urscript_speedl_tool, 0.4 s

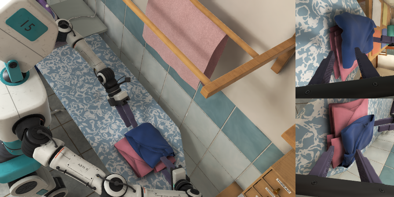R 258 1283 585, -28 58 76, -20 -81 55, 55. L 107 1287 786, 52 62 -58, 42 -78 -46, 52. Base. Camera 1361, 12 80 59, 99 -14 0

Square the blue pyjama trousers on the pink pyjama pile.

speedl(in_tool([0.033, -0.004, -0.002, 0.00, 0.08, -0.07]), a=5) # right
rq_move(146) # right
speedl(in_tool([-0.059, -0.007, 0.000, 0.00, -0.06, 0.06]), a=5) # left
rq_move(151) # left
set_base([0.000, 0.000, 0.000])
